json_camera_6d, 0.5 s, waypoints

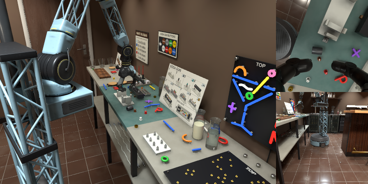R -69 -21 1382, 4 87 49, 72 -37 59, 38, tips 0 -32 158, 30 125 156, 0 30 160, -30 125 156. Base. Camera 1554, 0 -93 -37
{"arm": {"position": [-0.069, -0.021, 1.382], "rotation": [-0.691, -0.333, 0.641, 0.722, -0.367, 0.587], "gripper": 0.038, "thumb": [0.000, -0.032, 0.158], "index": [0.030, 0.125, 0.156], "middle": [0.000, 0.030, 0.160], "ring": [-0.030, 0.125, 0.156]}, "base": [0.000, 0.000, 0.000]}

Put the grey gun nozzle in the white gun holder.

{"arm": {"position": [-0.062, -0.004, 1.378], "rotation": [-0.159, -0.404, 0.901, 0.976, -0.204, 0.081], "gripper": 0.038, "thumb": [0.000, -0.032, 0.158], "index": [0.030, 0.125, 0.157], "middle": [0.000, 0.030, 0.160], "ring": [-0.030, 0.125, 0.157]}, "base": [0.000, 0.000, 0.000]}
